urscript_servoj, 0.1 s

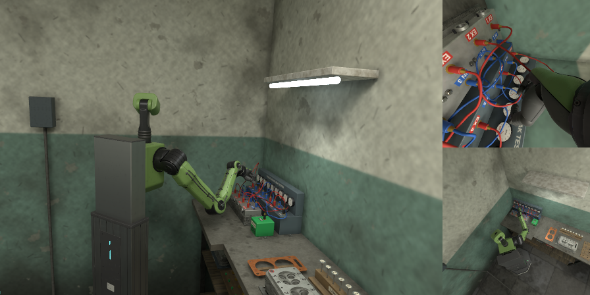R joints 31 23 102 -74 -46, 644 -385 1004, 34 -75 -57, 91 42 -1, 14, tips 17 27 107, 17 68 108, 7 44 74, -10 40 66. Torso joints 666. Base. Camera -1016 -1001 1513, 87 46 -16, 48 -88 5
servoj([0.5493, 0.3995, 1.7742, -1.2997, -0.8032])
rq_move(217)
set_thumb([0.017, 0.027, 0.107])
set_index([0.017, 0.068, 0.108])
set_middle([0.007, 0.044, 0.074])
set_ring([-0.010, 0.040, 0.066])
set_torso([0.666])
set_base([0.000, 0.000, 0.0000])

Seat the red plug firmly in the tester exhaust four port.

servoj([0.4751, 0.4938, 1.7485, -1.2413, -0.7046])
rq_move(218)
set_middle([0.007, 0.044, 0.075])
set_ring([-0.010, 0.041, 0.066])
set_base([0.000, 0.000, 0.0004])
